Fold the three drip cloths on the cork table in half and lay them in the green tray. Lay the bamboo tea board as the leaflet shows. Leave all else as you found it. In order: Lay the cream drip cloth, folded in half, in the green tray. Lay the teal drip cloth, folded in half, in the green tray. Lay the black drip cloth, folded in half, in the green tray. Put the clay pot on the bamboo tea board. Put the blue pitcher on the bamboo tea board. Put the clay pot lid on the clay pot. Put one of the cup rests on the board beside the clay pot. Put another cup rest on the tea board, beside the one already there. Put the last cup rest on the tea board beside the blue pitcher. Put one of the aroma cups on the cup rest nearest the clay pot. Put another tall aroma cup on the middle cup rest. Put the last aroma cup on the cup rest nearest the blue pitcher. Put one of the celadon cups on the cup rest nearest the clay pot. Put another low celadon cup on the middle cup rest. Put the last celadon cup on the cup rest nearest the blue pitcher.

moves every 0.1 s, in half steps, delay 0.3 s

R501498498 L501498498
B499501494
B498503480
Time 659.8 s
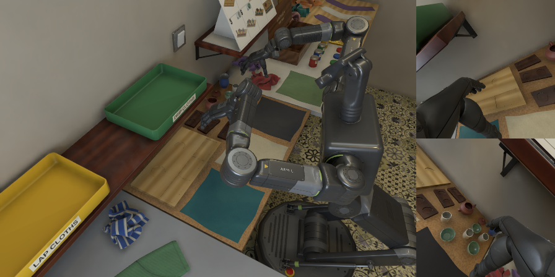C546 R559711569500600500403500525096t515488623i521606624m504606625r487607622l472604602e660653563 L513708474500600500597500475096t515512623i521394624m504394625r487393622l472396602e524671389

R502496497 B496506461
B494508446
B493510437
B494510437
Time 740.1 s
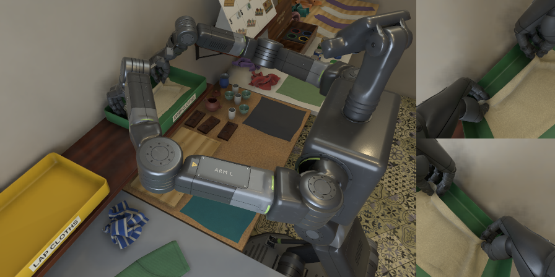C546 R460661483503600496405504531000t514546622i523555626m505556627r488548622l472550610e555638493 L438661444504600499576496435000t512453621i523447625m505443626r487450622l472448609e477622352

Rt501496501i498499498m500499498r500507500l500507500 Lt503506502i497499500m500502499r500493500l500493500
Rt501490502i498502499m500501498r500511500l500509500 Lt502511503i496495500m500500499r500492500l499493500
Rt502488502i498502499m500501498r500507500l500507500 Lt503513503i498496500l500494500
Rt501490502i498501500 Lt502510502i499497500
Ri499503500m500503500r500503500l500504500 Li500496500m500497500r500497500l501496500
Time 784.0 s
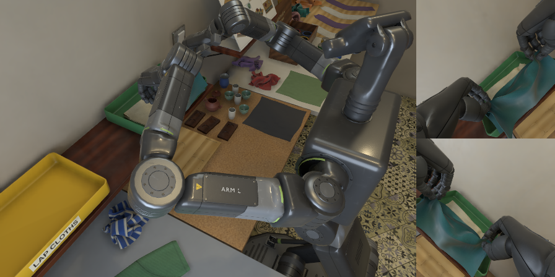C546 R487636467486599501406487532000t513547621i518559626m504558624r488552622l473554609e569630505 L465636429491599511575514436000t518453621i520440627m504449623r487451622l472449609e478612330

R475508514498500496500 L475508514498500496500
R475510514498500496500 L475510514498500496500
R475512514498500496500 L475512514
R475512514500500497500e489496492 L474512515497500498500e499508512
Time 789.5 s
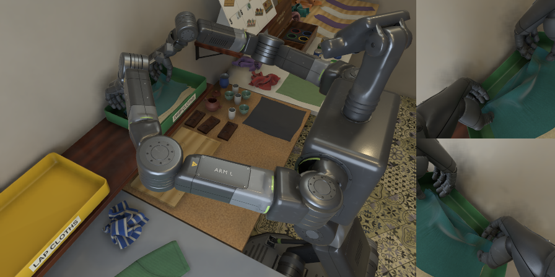C546 R460656483502600496405503532029t515525624i521569625m504569625r487570621l472571609e555635494 L438656444504600500576497435029t514475624i521431625m504431625r487431622l472428609e477621353

R518458489502500507500i500503500m500504500r500503500 L520458487504500505500t500504500i500496500m500496500r500496500l500496500
R526460485501500508500t501496500i500504500m500505500r500504500l500504500e518488516 L528460483506500505500t500504500i500496500m500496500r500496500l500496500
R533464482501500508500t501496500i500503500r500504500l500503500e521490518 L532464481506500505500t500504500i500496500m500496500r500496500l501496500
R537474480504500508500t500496500i500504500m500504500r500504500l500504500 L536474479507500508500t500504500i500496500m500497500r500497500l501497500
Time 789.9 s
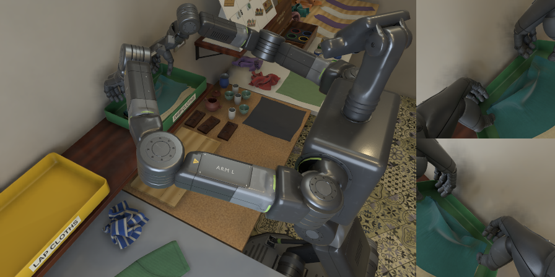C546 R461649482499600498405500532039t514520624i521574625m504573626r487574622l472576610e555632494 L439649443501600502576500435038t515479624i521427625m504426625r487426622l472424609e478617352

R540482477503500510500t500496500i500504500m500503500r500504500l500504500 L538482479507500508500t500504500i500496500m500496500r500496500l500496500
R538490479503500510500t500496500i500504500m500504500r500504500l500504500 L540488477507498508500t500504500i500496500l500496500
R537492480503500510500i500503500 L537492478505498506500t500504500i500497500m500497500r500496500
R533496482502500507500t500497500i500503500m500503500r500503500l500503500 L533494482505500506500t500504500i500497500m500497500l500497500
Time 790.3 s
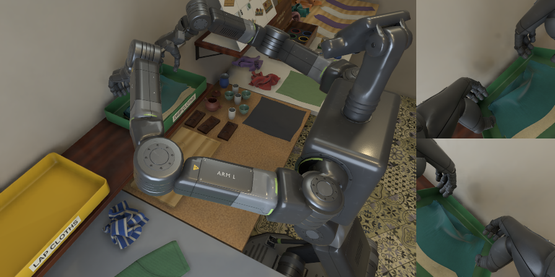C546 R467643479493600500405494532048t515516624i521578625m504579626r487579622l472581610e559630497 L445643440496600506576507435047t515484624i521422625m504422625r487422622l473419609e477615346

R526498485501500506500 L526498485e500498480
R518498489 L518498489503500502500e501496486
L509498494502500501500
hold
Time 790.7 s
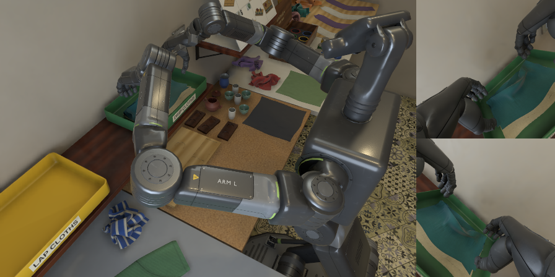C546 R473642475487599502406487531055t515512624i521582625m504582626r487583622l472585610e564632501 L451641436492599510576513436056t515489624i521418625m504418625r487417622l472415609e477615339

hold
R516496492502500501500t500499500i500501500m500501500r500501500 L516496492t500501500i500499500m500499500r501498500l500499500
R533492482502500504500t500497500i500502500m500502500r500502500l501502500 L533494482502500501500t500502500i500497500m500497500r501497500l500498500
R554492471i500503500m500503500r500503500 L553490470504500505500t500503500r500497500l500498500
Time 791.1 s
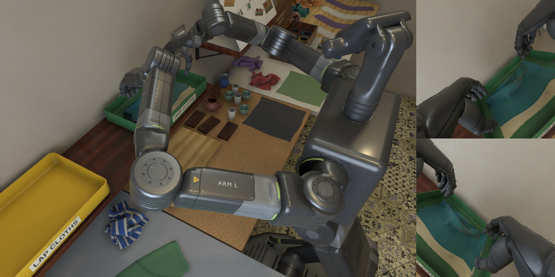C546 R475642475486599501406486531057t515511624i521583625m504583626r487583622l472586610e565633502 L453642436491599511575514436057t515489624i521417625m504417625r487417622l472414609e477615337

R569492464502500507500i500502500e533498520 L567490460505500506500
R576494459502500507500t500497500i500503500m500503500r500503500l500502499e534500521 L574492458504500505500t500503500i500497500m500497500r500497500l500498500
R576496459502500507500 L576496459504500505500l500498499
R575504456502500504500t500497500i500502500m500503500r500503500l500503499 L576504459502500504500t500503500m500497500r500497500l500498499e507494468
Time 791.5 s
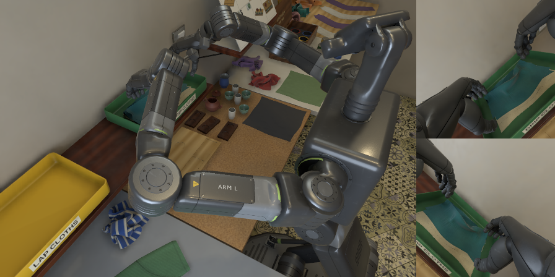C546 R481641471484599502406484531061t515509624i521585625m504585626r487586622l473588610e568633504 L459641432489599513575517436062t515492624i521415625m504415625r488414622l472412609e477614333

R575502456502500504500l500501500 L577502458505500504500i500499500
R578512456502500504500m500501500r500501500 L578512456503500502500
R581520456502500504500l500500501 L579522454502500504500
R569526462502500504500 L567528460502500504500
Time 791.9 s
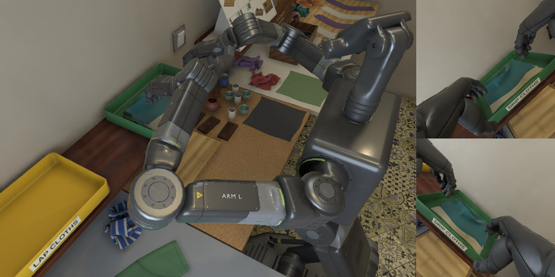C546 R496640463479598504407478531067t515506624i521588625m504588626r487589622l472591609e574633508 L474640424485598516574521437068t515494625i521412625m503412625r488411622l473413610e478613326

R553532470500500503500 L553534470
R532544481 L533544482
R518556489500500497500 L520556490e496518499
R510572493498500496500 L512572494498500496500
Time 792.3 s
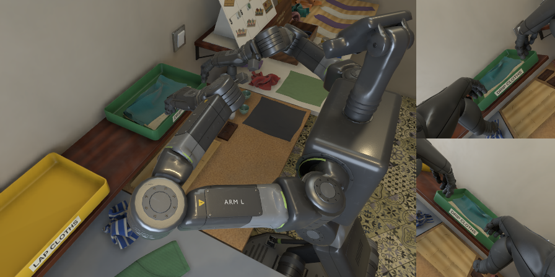C546 R510645455475597506408474531068t515505624i521588625m504589625r487589622l473590609e578635509 L488645416482597518574525438069t515495625i521412625m503411625r487411622l473413610e479613321

R509582494498500496500 L509582494498500496500
R508588496498500496500e523546502 L508588496496500495500
R508590496499500494500 L508590496
R509588494 L509588494497500498500
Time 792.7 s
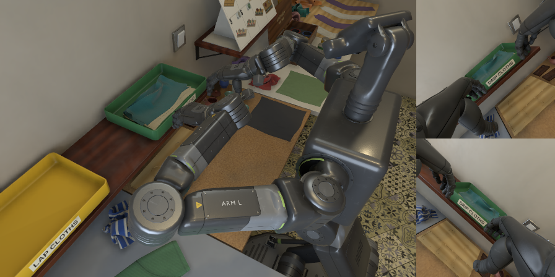C546 R513657453476597505408476531068t515505624i521588625m504589625r487589622l473589609e580641510 L491657414484597518574524437069t515495625i521412625m503411625r487411622l473413610e478617321

R512586494499500494500 L510586493497500498500
R512582494498500493500 L512582494495500496500e495542506
R513580492498500493500 L513580492495500494500e498538506
R513578492498500493500 L513578492495500494500
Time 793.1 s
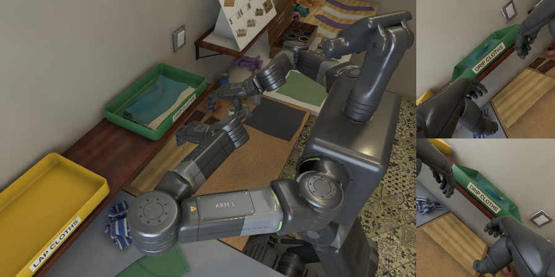C546 R515675452479598504407479531068t515505624i521588625m504589625r487589622l473589609e584650510 L493675413486598515575521437069t515495625i521412625m503411625r487411622l473413610e477628322

R514578491498500493500e519534494 L516578492495500494500
R514578491498500493500e519530494 L516578492495500494500
R516576489498500493500 L517576490495500494500
R516570492498500493500 L514570491496500495500
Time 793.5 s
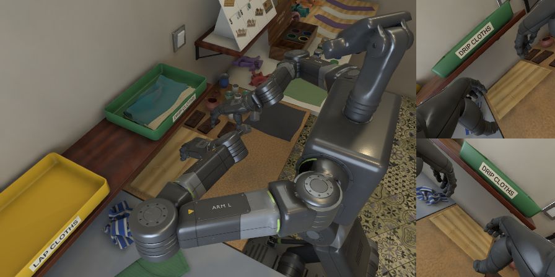C546 R517691451484599503406484532068t515505624i521588625m504589625r487589622l473589609e588659509 L495691412490599512575516436069t515495625i521412625m503411625r487411622l473413610e476636323

R513558492496500495500 L513558492496500495500
R511542496498500496500 L510544493
R509530494 L509530494e502514504
R505516496 L505516496498500499500
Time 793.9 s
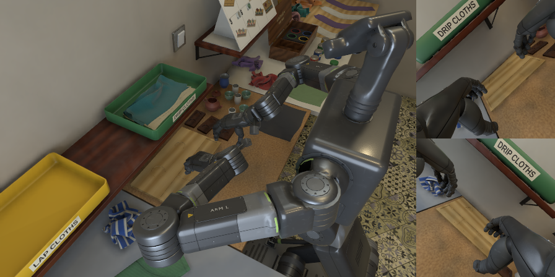C546 R520706449489599501406489532068t515505624i521588625m504589625r487589622l473589609e592666507 L498706410494599509576511436069t515495625i521412625m503411625r487411622l473413610e477645324

hold
hold
hold
hold
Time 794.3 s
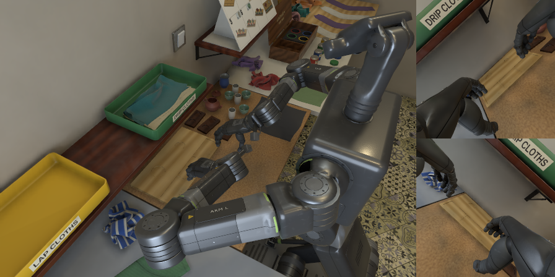C546 R522711448490600500406491532068t515505624i521588625m504589625r487589622l473589609e594669507 L499712409495600507576509436069t515495625i521412625m503411625r487411622l473413610e478649325

hold
R500498500
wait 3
B500498500
B500494500
B500486500
B500478500
B500470500
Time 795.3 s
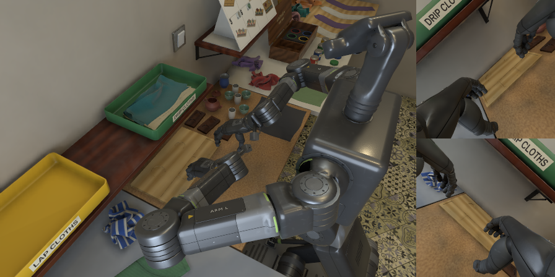C546 R521711448490600500406491532068t515505624i521588625m504589625r487589622l473589609e594669507 L500711409495600507576508436069t515495625i521412625m503411625r487411622l473413610e478649325

B500464500
B500457500
B500452500
B500446500
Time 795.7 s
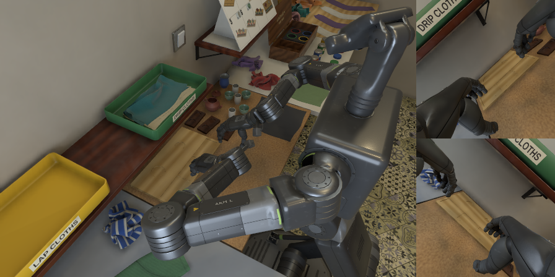C546 R525711455491600500406491532068t515505624i521588625m504589625r487589622l473589609e598669514 L503711416496600508576508436069t515495625i521412625m503411625r487411622l473413610e481649332

B500441500
B499437500
B499434500
B500432500
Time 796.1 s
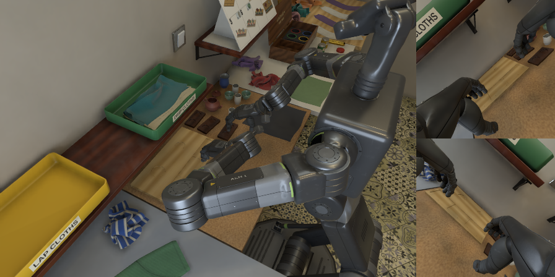C546 R535711472491600500406491532068t515505624i521588625m504589625r487589622l473589609e607669530 L513711432495600508576508436069t515495625i521412625m503411625r487411622l473413610e491649348

B500429500
B500429500
B500431499
B500431499
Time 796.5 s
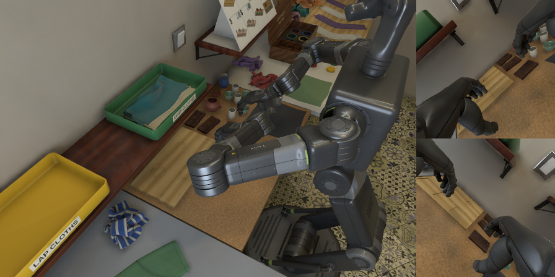C546 R548711495490600500406491532068t515505624i521588625m504589625r487589622l473589609e620669553 L526711456495600507576508436069t515495625i521412625m503411625r487411622l473413610e504649371

B500432500
B500434501
B500438500
B499443499
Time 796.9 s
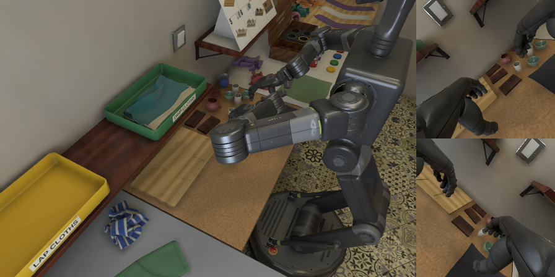C546 R562711520490600500406491532068t515505624i521588625m504589625r487589622l473589609e635669578 L540711481495600507576508435069t515495625i521412625m503411625r487411622l473413610e518649396

B499449500
B500454500
R498498493501500498500 B500460500
B500466500
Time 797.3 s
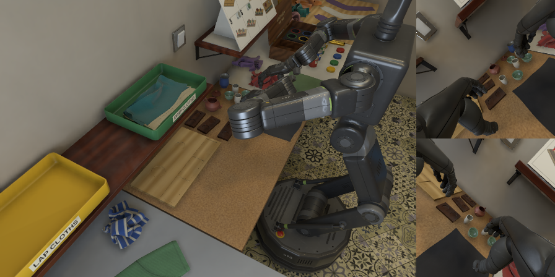C546 R575711543490600500406491532068t515505624i521588625m504589625r487589622l473589609e647669600 L553711504495600507576508435069t515495625i521412625m503411625r487411622l473413610e531649419

R500498497 B500473500
B500480500
B500489500
hold
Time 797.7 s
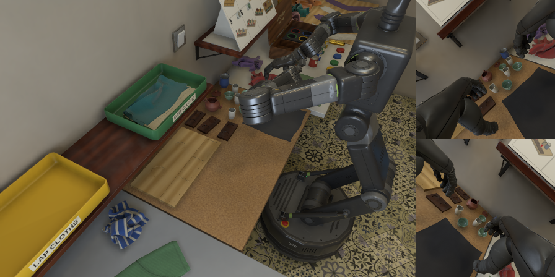C546 R584712557491600500406491532068t515505624i521588625m504589625r487589622l473589609e655669615 L562711518495600507576508435069t515495625i521412625m503411625r487411622l473413610e539649433

hold
hold
hold
hold
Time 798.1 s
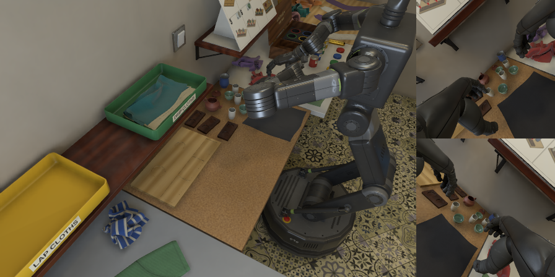C546 R587711562491600500406491532068t515505624i521588625m504589625r487589622l473589609e658669620 L565711523495600507576508436069t515495625i521412625m503411625r487411622l473413610e542649438

hold
hold
hold
R504508498 L504508498
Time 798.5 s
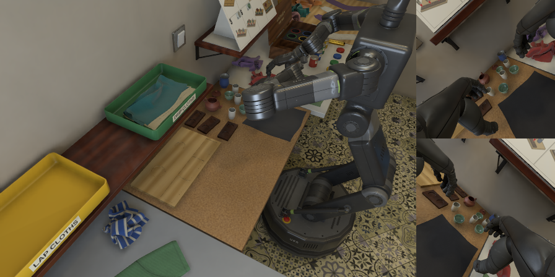C546 R586711561491600500406491532068t515505624i521588625m504589625r487589622l473589609e658669620 L564711522495600507576508436069t515495625i521412625m503411625r487411622l473413610e542649438

R508520496 L508520496
R515538496500500497500 L514538495498500499500
R518546496 L516546495
R519552494500500497500 L521552496498500499500
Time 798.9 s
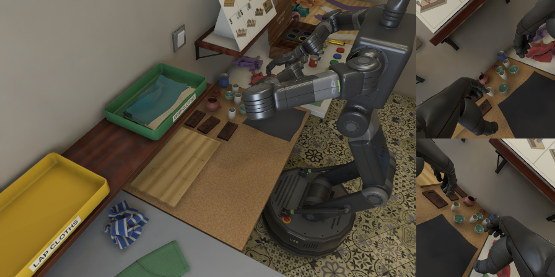C546 R586712562491600500406491532068t515505624i521588625m504589625r487589622l473589609e658669620 L564712523495600507576508436069t515495625i521412625m503411625r487411622l473413610e542649438

R519552494 L519552494498500499500e507530510
R519554494498500499500 L519552494e506528509
R519554494498500499500 L518552496500500497500
R519554494500500497500 L519554494
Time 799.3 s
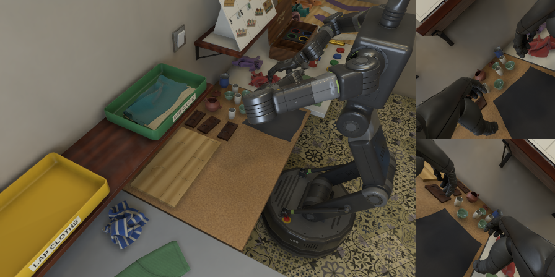C546 R589720561493600500406493532068t515505624i521588625m504589625r487589622l473589609e662673618 L567721522496600506576507435069t515495625i521412625m503411625r487411622l473413610e543655439

R519552492500500497500e510516493 L516552495498500499500
R518552493e510514493 L519552494498502499500
R518550493498500499500 L518552496
R516546495 L516546495500500497500
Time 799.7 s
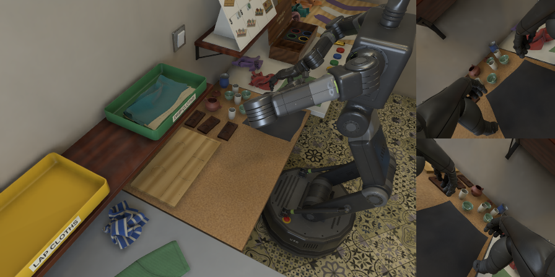C546 R593731560494600500405494532068t515505624i521588625m504589625r487589622l473589609e666677617 L571731521498600506576505435069t515495625i521412625m503411625r487411622l473413610e545662441

R515540496500500497500 L514540495e510520507
R511530496 L510528497
R507520498 L508522499
R504510498 L504510498
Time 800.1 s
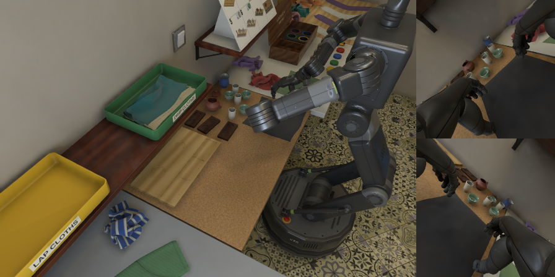C546 R596742559495600499405496532068t515505624i521588625m504589625r487589622l473589609e668680615 L574742520499600505576504435069t515495625i521412625m503411625r487411622l473413610e548668442

hold
hold
hold
hold
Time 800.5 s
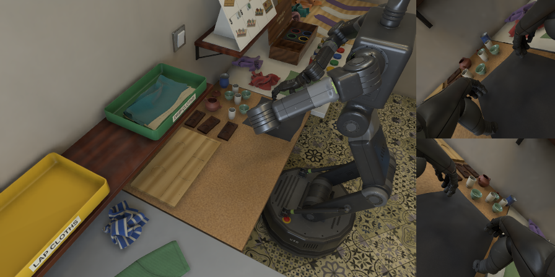C546 R598746558496600499405497532068t515505624i521588625m504589625r487589622l473589609e669682614 L576746520499600505576504435069t515495625i521412625m503411625r487411622l473413610e549671443

L500500500
hold
L498500499
L498498499
hold
L500498500
hold
R500502500 L500500500
R501506498 L500506500
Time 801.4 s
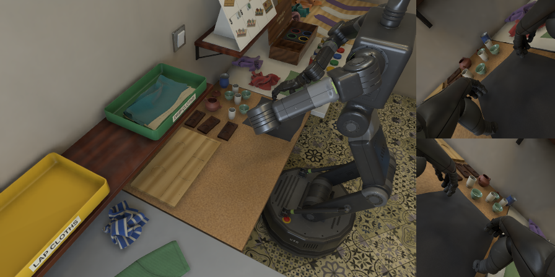C546 R598746558496600499405497532068t515505624i521588625m504589625r487589622l473589609e669682614 L576747520499600505576504435069t515495625i521412625m503411625r487411622l473413610e549671443

R500512497 L498512499
R498518496 L497518498
R495520496 L497520498
R496522495 L495522496
R498520496 L496522499
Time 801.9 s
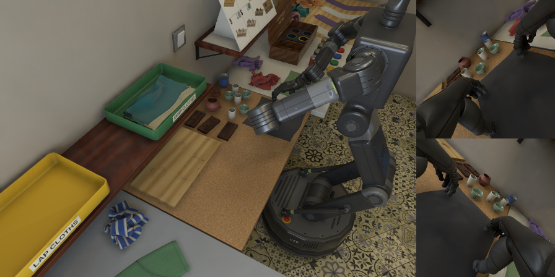C546 R598748558496600499405497532068t515505624i521588625m504589625r487589622l473589609e669682613 L575748520499600505576504435069t515495625i521412625m503411625r487411622l473413610e549671443

R498518496 L496518499
R498514499 L497514500
R498510499 L497510498
R500510500 Lt501499500
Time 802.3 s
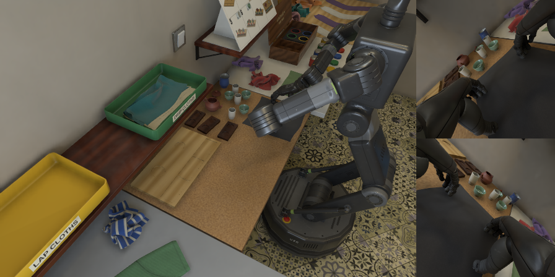C546 R597753557496600499405497532068t515505624i521588625m504589625r487589622l473589609e669684612 L575753519499600505576504435069t515495625i521412625m503411625r487411622l473413610e550673442

R500510500 L498510496t501498500
Rt502501501
hold
Rt503502501 L500510497
